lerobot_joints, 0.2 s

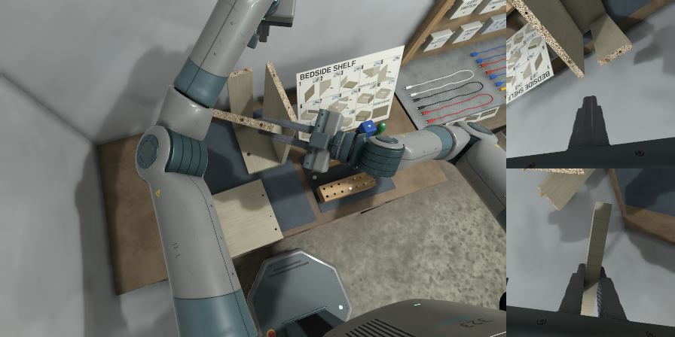R joints 53 30 -65 136 15 -63 19, 572 55 1276, 67 68 -28, -71 50 -49, 18. L joints 81 7 -54 71 54 -95 27, 806 -17 1317, 42 -19 -89, 42 91 0, 0. Torso joints 928. Base. Camera 292 183 1810, 33 -11 -94, -31 -95 0
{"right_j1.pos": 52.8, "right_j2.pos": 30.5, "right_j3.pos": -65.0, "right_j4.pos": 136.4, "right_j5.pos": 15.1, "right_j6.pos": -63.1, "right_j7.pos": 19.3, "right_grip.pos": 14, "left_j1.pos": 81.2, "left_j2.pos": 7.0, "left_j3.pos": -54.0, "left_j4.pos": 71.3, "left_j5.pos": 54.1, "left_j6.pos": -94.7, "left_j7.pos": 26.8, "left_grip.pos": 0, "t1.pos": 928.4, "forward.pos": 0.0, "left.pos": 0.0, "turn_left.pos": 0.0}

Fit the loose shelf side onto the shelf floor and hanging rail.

{"right_j1.pos": 47.9, "right_j2.pos": 24.3, "right_j3.pos": -69.9, "right_j4.pos": 136.8, "right_j5.pos": -10.1, "right_j6.pos": -71.2, "right_j7.pos": 12.2, "right_grip.pos": 0, "left_j1.pos": 81.1, "left_j2.pos": 7.0, "left_j3.pos": -54.0, "left_j4.pos": 71.5, "left_j5.pos": 54.0, "left_j6.pos": -94.7, "left_j7.pos": 26.8, "left_grip.pos": 0, "t1.pos": 928.5, "forward.pos": 0.0, "left.pos": 0.0, "turn_left.pos": 0.0}
